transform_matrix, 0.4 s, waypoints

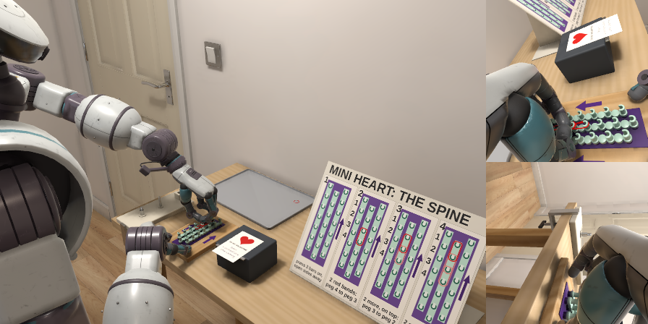R 463 191 29, 76 21 -62, -21 98 7, 44, tips 13 15 151, 21 103 153, 8 55 93. L 572 227 44, -1 -7 -100, -59 80 -5, 0, tips 25 -51 133, 28 -65 136, 9 -56 78. Camera 20 -893 832, 48 76 -44, 83 -55 -5
right matrix: -0.618 -0.209 0.758 0.463 -0.077 0.976 0.205 0.191 -0.783 0.068 -0.619 0.029; gripper: 0.044; thumb: 0.013 0.015 0.151; index: 0.021 0.103 0.153; middle: 0.008 0.055 0.093
left matrix: -0.806 -0.591 -0.010 0.572 -0.589 0.805 -0.075 0.227 0.052 -0.054 -0.997 0.044; gripper: 0.000; thumb: 0.025 -0.051 0.133; index: 0.028 -0.065 0.136; middle: 0.009 -0.056 0.078

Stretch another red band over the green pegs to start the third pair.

right matrix: -0.635 -0.206 0.745 0.464 -0.096 0.977 0.189 0.190 -0.767 0.049 -0.640 0.014; gripper: 0.042; thumb: 0.024 0.014 0.152; index: 0.026 0.099 0.154; middle: 0.009 0.055 0.093
left matrix: -0.907 -0.421 -0.025 0.572 -0.418 0.905 -0.075 0.224 0.054 -0.057 -0.997 0.043; thumb: 0.027 -0.070 0.122; index: 0.032 -0.047 0.124; middle: 0.009 -0.055 0.079
